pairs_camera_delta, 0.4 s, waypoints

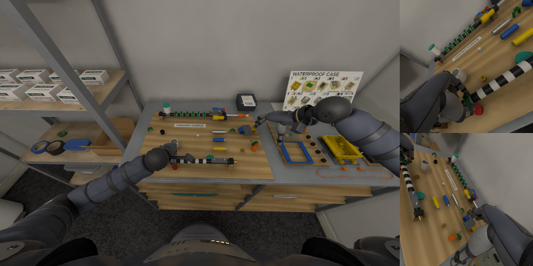R 282 4 556, 0 64 77, -56 -63 53, 96, tips 15 -12 123, 21 106 124, 4 106 125, -13 107 122, -28 104 102. L -122 126 636, -1 64 77, 0 77 -64, 14, tips 15 -26 124, 15 -65 126, 7 -45 63, -10 -42 56, -22 -42 51. Base. Head 0 50. Camera 630, 0 -64 -77

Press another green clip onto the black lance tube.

R: position x=+0 y=+0 z=+0 thumb thumb_x=+0 thumb_y=+0 thumb_z=+0 index index_x=+0 index_y=+0 index_z=+0 ring ring_x=+0 ring_y=+0 ring_z=+0 | L: position x=+0 y=+2 z=+2 rotation rx=+0.1 ry=-0.3 rz=-0.4 grip=-14 thumb thumb_x=+3 thumb_y=-25 thumb_z=-8 index index_x=+4 index_y=+24 index_z=-9 middle middle_x=+0 middle_y=+0 middle_z=+1 ring ring_x=+0 ring_y=+0 ring_z=+1 little little_x=+1 little_y=+1 little_z=+1 | base forward=+0 left=+0 turn_left=+0.0 | head pan=+0.2 tilt=+0.0
